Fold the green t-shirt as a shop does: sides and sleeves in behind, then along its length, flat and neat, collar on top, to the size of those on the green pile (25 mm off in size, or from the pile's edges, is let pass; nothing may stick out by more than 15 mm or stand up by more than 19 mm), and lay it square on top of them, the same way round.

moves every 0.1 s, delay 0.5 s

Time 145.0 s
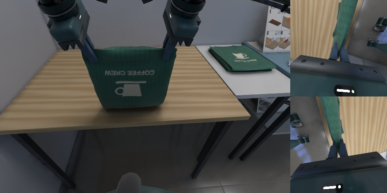C542 R514545349479594527492471595008e591511304 L463545347517594530507529405009e395506286 E495542

R500485502 L500485502498500500500
hold
hold
R501500500 L500500500
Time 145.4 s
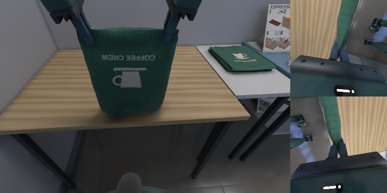C542 R513533351480595522492476597008e585506304 L463533348517595525507524403009e400502287 E495542

hold
hold
R500500500
hold
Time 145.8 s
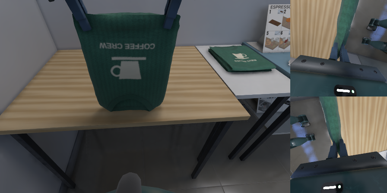C541 R513526352480596519492480598008e582503305 L463526349517596522507521402009e403499288 E495542

hold
hold
hold
hold
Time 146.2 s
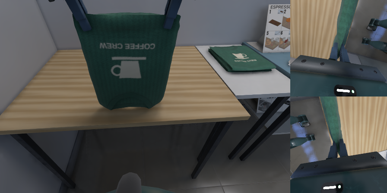C541 R513526352480596519492479598008e582503304 L463526349517596522507521402009e403499288 E495542

hold
hold
hold
hold
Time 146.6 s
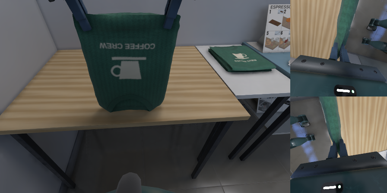C541 R513526352480596519492479598008e582503305 L463526349517596522507521402009e403499288 E495542

hold
hold
hold
hold
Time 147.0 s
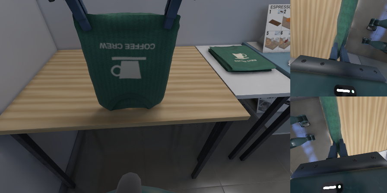C541 R513526352480596519492479598008e582503305 L463526349517596522507521402009e403499288 E495542

hold
R500506507501500500500e499500500 L499506507501499500500
R499513514502500500500 L499513514502499500500
R499515517502500500500 L499517516502500500500
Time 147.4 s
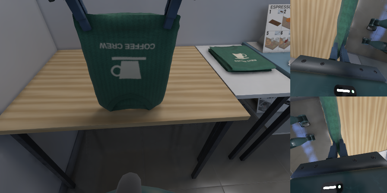C541 R513526352480596519492479598008e582503305 L463526349517596522507521402009e403499288 E495542

R499515518502500500500 L498516517502500500500
R498514522505500501500 L497514522504500500500
R497514527506500501500 L497513528506500501500
R498513530507500500500 L498513530507500501500
R498514531507500500500 L498513530507500501500e507505507
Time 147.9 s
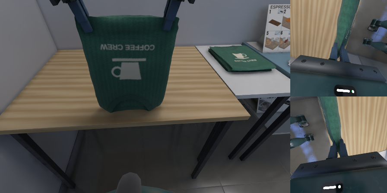C541 R513529355480596520492478597008e581504305 L463529352517596523508522403009e404501289 E495542

R498516529506500501500 L497517528506500500500
R498520526504500500500 L497520527505500500500
R498523526504500500500 L497522527504500500500
R498523526504500500500 L497522526503500500500
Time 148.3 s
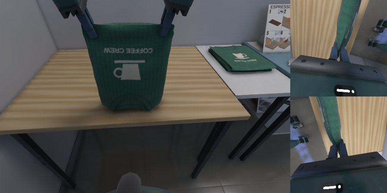C541 R512536366479594527492471595008e579508308 L462536364517594530508529405009e406505293 E495542

R498522526504500500500 L498523526504500501500
R498522526504500501500 L498522526504500501500
R498522526504500501500 L498522526504500500500
R498521524503500500500 L498520524504500500500
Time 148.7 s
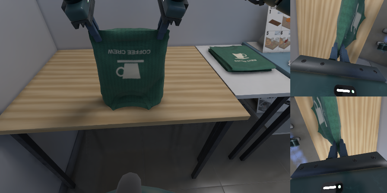C541 R511544379479592534493464593008e575513311 L461544376516591538508537407009e409510297 E495542

R498513514 L498513515
hold
R501499500501500500500
R501499500
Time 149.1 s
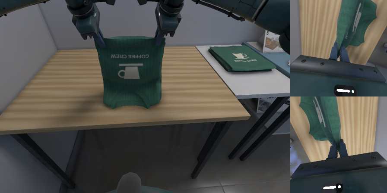C541 R511553389478590538493459591008e572518314 L460553386516590541507541409009e413515300 E495542

hold
hold
hold
hold
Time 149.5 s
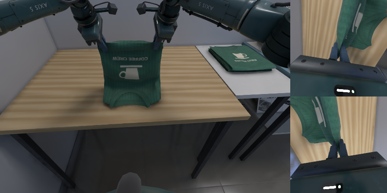C542 R510559396478589541493457590008e567522315 L460559393516588544507544410009e416519303 E495542

hold
R500499499 L500500499
R500499498 L500500498 B502500500
R501500497 L500499497 B503500500
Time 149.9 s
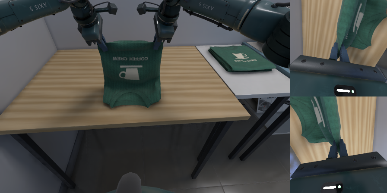C542 R510559396478588541493457590008e568522315 L460559393516588544507544410009e416519303 E495542

R501501497 L501500497 B504500500
R500500495 L501500496 B504500500
R501499494 L500499494 B505500500
R501500494 L500499493 B506500500
R501500494 L501500493 B507500500
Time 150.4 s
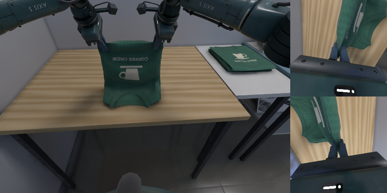C541 R510558395478588541493456590008e568521315 L460559392516588544507544410009e416519302 E495542

R501500493 L501501493 B508500500
R501499491 L500500492 B509500500
R501499491 L500500491 B510500500
R501500490 L501500489 B510501500
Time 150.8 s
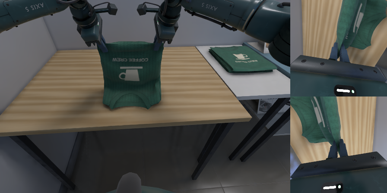C541 R510558393478588541493456590008e570521314 L460559390516588544507544410009e414518301 E495542

R502500489 L501500489 B510501500
R501499488 L501499488 B511500500
R502500488 L502499488 B512500500
R502501488 L502500488 B513500500
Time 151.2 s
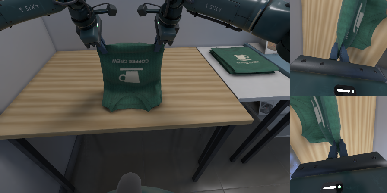C541 R511558389478588541493456590008e573521313 L460559387516588544507544410009e411517300 E495542

R501500487 L501501487 B514500501
R502499486e510495495 L501500486e492494493 B514500501
R502500486e510495495 L502500485 B514500500
R502500485e510497495 L502499484 B515500500
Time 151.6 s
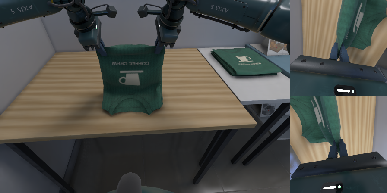C541 R511558385478588541493456590008e577520312 L461559382516588545507544410009e407516298 E495542

R502500485 L501500485 B516501500
R502500485 L501500485 B516501500
R501499484 L501500484 B516500500
R502499484 L502500483 B516500500
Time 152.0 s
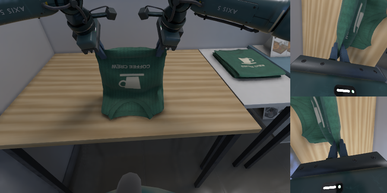C542 R512558379478589541493457590008e582519310 L462559376516588545507544410009e404515295 E495542

R503500484 L502500483 B516500500
R502500483 L501500483 B517500500
R502499483 L501499483 B517500500
R502500483 L502499484 B517501500
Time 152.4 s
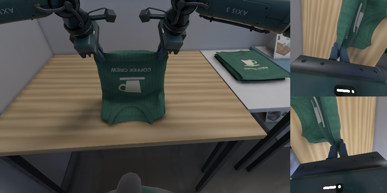C542 R512558372478589541493457590008e586518308 L462559369516588544507544410009e400513292 E495542

R502500483 L502500483 B517501501
R502499483 L502500482 B517500501
R502500483 L502500483 B517500500
R502500483500500501500 L502500483 B517500500
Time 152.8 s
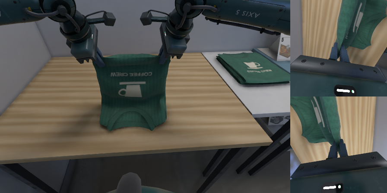C541 R513558364478589541493457590008e590517306 L463559362516588545507544410009e396512289 E495542

R502500484 L501500483e495495493 B517500500
R502500484 L501500483 B517500500
R502500483 L502500484 B517501500
R502500484e505495495 L501500484 B516501500
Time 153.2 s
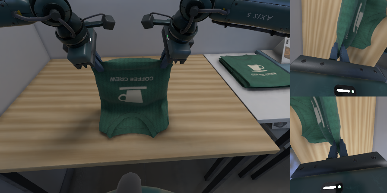C542 R514558357478589541493457590008e593517303 L464559354516588544507544410009e394511286 E495542

R502500485 L501500484 B516500500
R502499484 L502500484 B516500500
R502500485 L502500485 B515500500
R501500486 L501500486 B514500500
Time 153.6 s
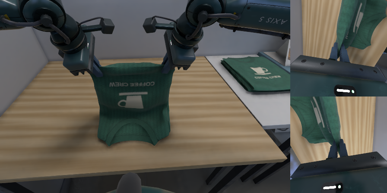C541 R515558349477588541493456590008e597517301 L464559347516588544507544410009e391510284 E495542

R502499485 L501499486 B514500500
R502499486 L502499486 B514500500
R502500487 L501500487 B514500501
R501500488 L501501488 B513501501
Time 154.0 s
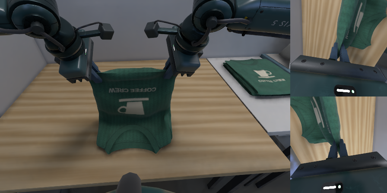C542 R515559342477588541493457590008e599515299 L465559340516588544507544410009e389509281 E495542

R501500488 L501500488 B512501500
R501500488 L501500488 B511500500
R502499490 L501500489 B510500500
R502500491 L501500490 B510500500
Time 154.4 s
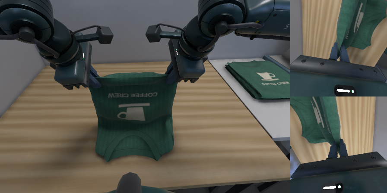C542 R516559335478588541493457590008e601515298 L466559333516588544507544410009e387509280 E495542

R501500491 L500499491 B509500500
R501500492 L501500492e500495496 B508500500
R501499492 L501500493 B507500500
R501499493 L500499493 B507500500
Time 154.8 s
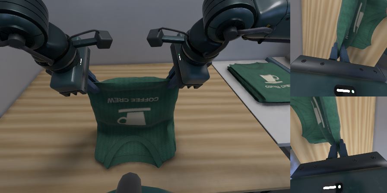C541 R516559331478588541493457590008e602515297 L466559329516588544507544410009e387509279 E495542

R501500495 L500500494 B506500500
R500500495e501496498 L500500495 B505500500
R500500495 L500500496 B504500500
R500500496 L500500497 B503500500
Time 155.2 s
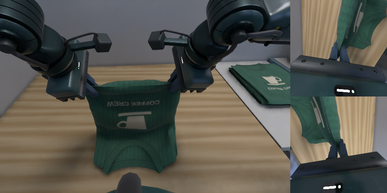C542 R517558327478589541493457590008e603514296 L467559325516588544507544410009e386507277 E495542

R501500498 L500500498 B502500500
B502500500
hold
L500500500
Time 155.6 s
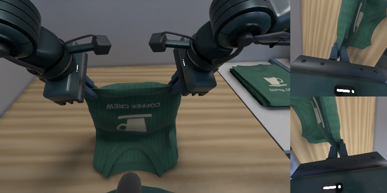C542 R517558325478588541493457590008e603514295 L467559322516588544507544410009e386507277 E495542

hold
hold
R500500500
hold
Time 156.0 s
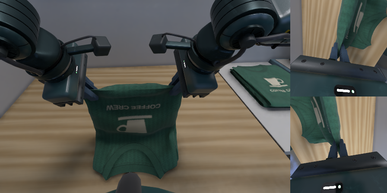C541 R517559324478588541493457590008e604513295 L467559322516588544507544410009e386507277 E495542

hold
R499511511497500500500 L499511511497500500500
R498523523493500499500 L498522522493500500500
R498528528492500499500 L497527528491500499500
R498526527492500499500 L497526527492500499500
R498525526493500499500 L497525525493500499500
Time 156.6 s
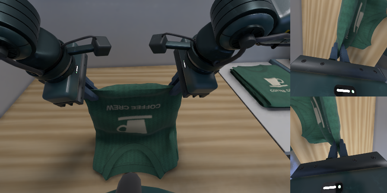C541 R517559324478589541493457590008e604513295 L467559322516588544507544410009e386507277 E495542

R498526526493500499500 L498525526492500499500
R498527526492500500500 L498526527492500500500
R498526526492500500500 L498526526492500500500
R498526526492500499500 L497525526492500499500
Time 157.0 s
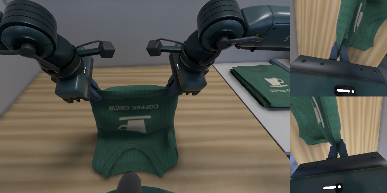C542 R517566332479592533493465593008e601518299 L466567329516592536507535407009e388511281 E495542

R497526526492500499500 L497525526492500499500e515514515
R498525526493500499500 L497525526493500499500e518513516
R498524525493500499500 L498524525493500499500
R498524524493500499500 L498523525493500499500
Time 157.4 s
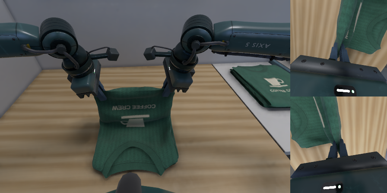C542 R516578344479595522492476597008e596524304 L466578341517595525508524403009e392518289 E495542

R498524524493500499500 L498523525493500500500
R498523525493501499500 L498523526492500500500
R498522524493501500500 L498522525493500500500
R499518518495500500500 L498518519495500499500
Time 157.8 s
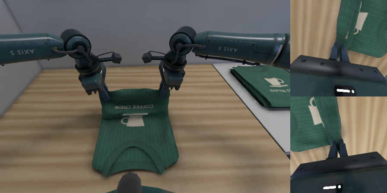C542 R515589355480598510492488599008e588530310 L464589353518597513508512401009e399524296 E495542

R500513512497500499500 L498513512
R500510509498500499500 L498510509498499500500
R499509508 L499509509
R500506506499500500500 L500507505499500500500
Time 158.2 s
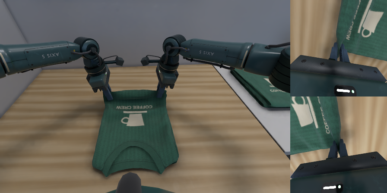C541 R514600366481598499492500600008e577537315 L464600364519598501507500400008e410533303 E495542

L500502502
R500501500
hold
R501501501500500500510 L499500500500500500510
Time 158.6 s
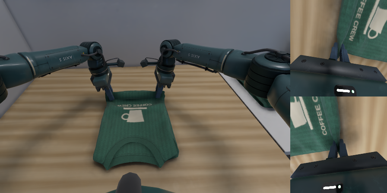C541 R513607373481598492492506599008e566543317 L463607370520598495508493401008e421540307 E495542

R500500502501500500504 L499500502501500500504
R499500503503500500509 L500500504502500501508
R499499504503500500500 L500500504503500501500
R500499505503501500519 L500499504503500500523
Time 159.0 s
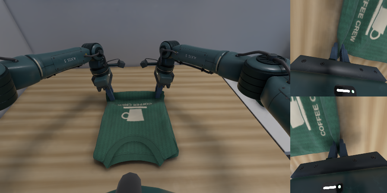C541 R513608374481598492492507599008e565543317 L463608371520598495507493401009e422541307 E495542

R499500504503500500500 L499499504503500500500
R499500505503500500505 L499499505503500500506
R499499508505500501500 L499499509504500501500
R499498512507500501500 L499499512506500501500
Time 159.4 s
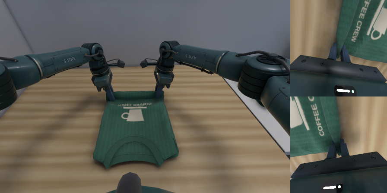C541 R513608375482598494492505600017e565543317 L463608372519598496507495400013e422541307 E495542

R499498513507500501500 L500499513507500500500
R498499514507500501500 L499499514507500500500
R498499514507500501500 L498498514507500501503
R499499513507500500503 L499498513507500501500
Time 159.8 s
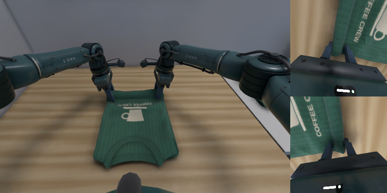C541 R513608377482598498492501600037e565543317 L463608374519598501508499400037e421540307 E495542

R499498513507500500500 L499499513507500501500
R498497512506500501500 L499498512507500500500
R500490506 L500491506
R500482498 L500482498500500500500
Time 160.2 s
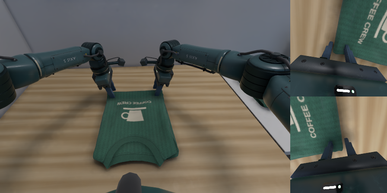C541 R512607382480598508493490599037e566543317 L462607380518598510507509401037e421540307 E495542

R501478494499500500500 L500478494
R501479494 L500479494499500500500
R501479495 L501479494
R500479494499500500500e504484499 L501479494498500500500
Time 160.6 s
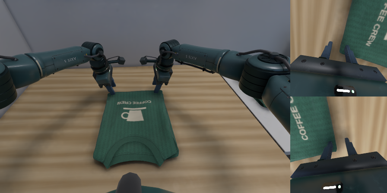C541 R512606388480596518493480598040e565543317 L462606385517596520507519402040e421540307 E495542

R500479494498500500500e503485499 L500478494e497485497
R501480495 L500480495e497485498
R501488497 L501488497e498492499
L501497498499500500500
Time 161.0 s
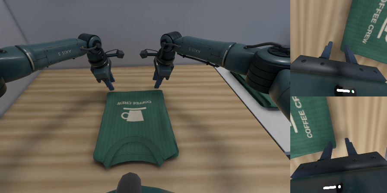C541 R512598386479596518493480598040e568538317 L462598384517596520507519402040e419535306 E495542

hold
R500500500
R499499499500499499504 L500501498500499500505
R498500498499494498500 L503501489499494499500
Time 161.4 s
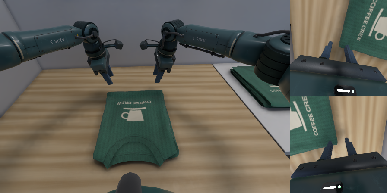C541 R512589384479597516493482598040e570532316 L462588381517597519507518402040e417529305 E495542

R496501496498489497507 L505500479498489497508
R496501494497487497500 L506500474498487497500
R495500494497487497504 L506500473498486497504
R496500494497487497500 L507501473498486497500
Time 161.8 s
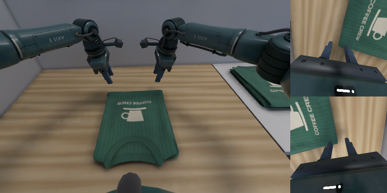C541 R512588383479597516493482598040e570532316 L462588381517597518507517402040e417529305 E495542

R496500494498486497505 L506500474498487497504
R496501495498486497500 L506501474497487497500
R495501495498487497504 L507500474497486497504
R495500494497487497500 L507501474497486497500
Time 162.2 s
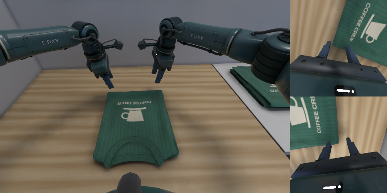C541 R511588382481598511479485597049e567532317 L464588373518597519521515403049e411526302 E495542

R496500494497487497504 L506500474498487497505
R495500494498486497500 L506500474498487497500e493491493
R495501494498486497504 L507501474497486497504
R496500495498487497500 L507500474497486497500
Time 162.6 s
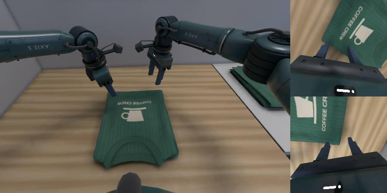C541 R509588379484599504458490590058e562532318 L467588362518596519541510409057e404523299 E495542

R496501495498487497503 L507501475498487497500
R494502495499487497500 L508502480499487498500
R491504495500487498500 L509504486501487499505
R491506496501487499500 L511505490501487499500
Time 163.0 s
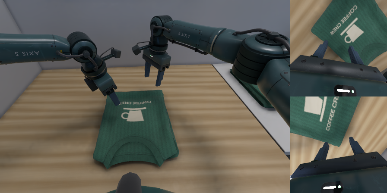C541 R507588377488599497440495580066e557533318 L470588350519596520559505420066e400520295 E495542

R491506496502487500505 L511505490501487499500
R490505495502487500500 L510505490502487499500
R491505495502488499500 L510505489502487500505e512493505
R490505496501487499500 L510505489501487500500e514493506
